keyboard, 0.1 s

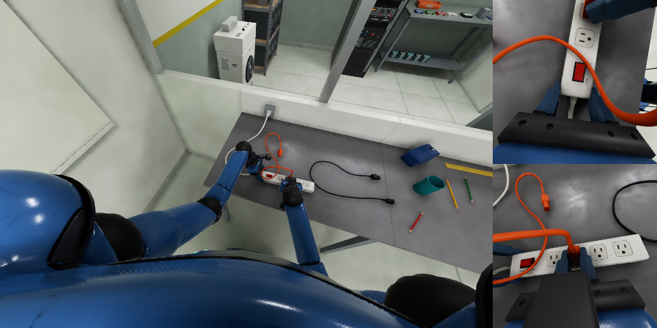R 222 760 399, 19 67 72, 97 1 -26, 21. L 88 789 445, 45 88 -12, -26 0 -97, 52. Base. Camera 810, 0 83 55, 100 0 0

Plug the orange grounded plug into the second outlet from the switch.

R> r1 x21 L> x10
